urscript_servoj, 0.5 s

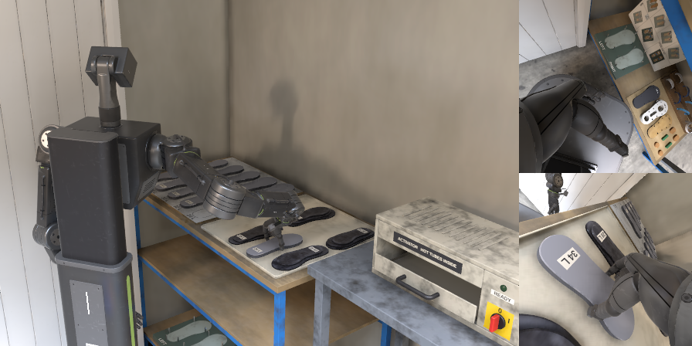R joints 96 137 -118 113 117 -57 -97, 180 -491 857, 14 -10 -98, 57 82 0, 39, tips 13 4 105, 13 75 106, 5 37 55, -8 33 50, -18 34 45. L joints -22 3 -25 55 63 -13 30, 154 10 471, -3 -88 -48, -53 -39 75, 81, tips 13 10 103, 18 -89 104, 3 -90 105, -10 -90 102, -24 -88 86. Torso joints 714. Base. Camera -1580 -991 1804, 89 28 -36, 30 -95 0
servoj([1.6691, 2.3922, -2.0542, 1.9761, 2.0363, -1.0008, -1.7001]) # right
rq_move(130) # right
set_thumb([0.013, 0.004, 0.105]) # right
set_index([0.013, 0.075, 0.106]) # right
set_middle([0.005, 0.037, 0.055]) # right
set_ring([-0.008, 0.033, 0.050]) # right
set_little([-0.018, 0.034, 0.045]) # right
servoj([-0.3756, 0.0537, -0.4385, 0.9613, 1.1015, -0.2311, 0.5304]) # left
rq_move(0) # left
set_thumb([0.013, 0.010, 0.103]) # left
set_index([0.018, -0.089, 0.104]) # left
set_middle([0.003, -0.090, 0.105]) # left
set_ring([-0.010, -0.090, 0.102]) # left
set_little([-0.024, -0.088, 0.086]) # left
set_torso([0.714])
set_base([0.000, 0.000, 0.0000])

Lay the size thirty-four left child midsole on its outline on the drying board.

servoj([1.6234, 2.3581, -1.9301, 2.0396, 2.0508, -1.0221, -1.5794]) # right
rq_move(181) # right
set_thumb([0.013, 0.016, 0.105]) # right
set_index([0.013, 0.063, 0.106]) # right
set_middle([0.005, 0.038, 0.052]) # right
set_ring([-0.008, 0.034, 0.048]) # right
set_little([-0.018, 0.034, 0.044]) # right
servoj([-0.3755, 0.0536, -0.4381, 0.9613, 1.1006, -0.2317, 0.5311]) # left
set_ring([-0.011, -0.090, 0.102]) # left
set_base([0.000, 0.000, -0.0003])
